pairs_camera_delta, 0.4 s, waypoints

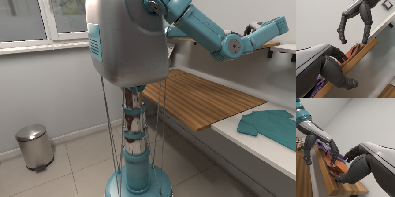R 543 -324 1008, 5 39 92, 1 -92 39, 55, tips 15 15 125, 21 85 127, 4 86 127. L 491 -306 1087, 66 64 41, -74 66 15, 66, tips 15 -6 125, 22 -88 125, 4 -87 125. Base. Camera 1328, -2 -91 -41

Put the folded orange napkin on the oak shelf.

R: position x=+0 y=+5 z=-4 rotation rx=-0.3 ry=-0.1 rz=+0.1 grip=+29 thumb thumb_x=+0 thumb_y=-23 thumb_z=-4 index index_x=+0 index_y=+7 index_z=-2 middle middle_x=+0 middle_y=+5 middle_z=-1 | L: position x=+1 y=+1 z=+0 rotation rx=+0.0 ry=-0.1 rz=+0.2 grip=-1 thumb thumb_x=+0 thumb_y=+0 thumb_z=+0 index index_x=-1 index_y=+2 index_z=+0 middle middle_x=+0 middle_y=+1 middle_z=+1 | base forward=+0 left=+0 turn_left=+0.0
